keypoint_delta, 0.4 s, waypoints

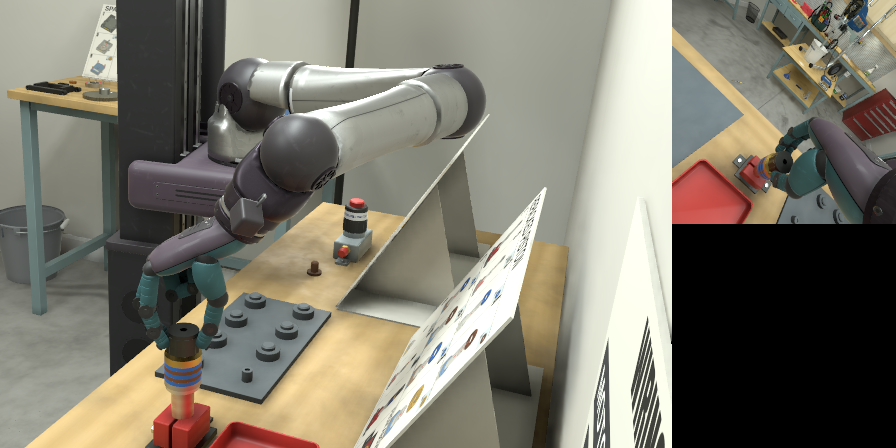R -133 398 723, 1 100 -2, -99 1 12, 27, tips 15 24 124, 24 64 126, 7 67 125, -10 43 56, -22 42 51. Base. Camera 536, 3 34 94, 100 -8 0

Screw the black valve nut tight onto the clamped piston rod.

R501501501466500483529499527t503521494i498489497m499490496r500500500l501500500 B500500500
